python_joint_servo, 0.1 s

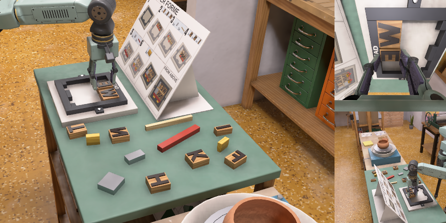R joints -79 105 76 111 77 100 61, 640 183 60, 1 10 -99, -100 9 0, 49. Torso joints 568. Base. Camera 253 -916 713, 41 73 -55, 88 -47 4
arm.servo_j([-1.376, 1.828, 1.326, 1.931, 1.336, 1.751, 1.066])
arm.gripper.move(0.049)
torso.move(0.568)
base.move(0.000, 0.000, 0.000)

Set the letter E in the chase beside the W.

arm.servo_j([-1.368, 1.827, 1.331, 1.929, 1.339, 1.748, 1.061])
arm.gripper.move(0.039)
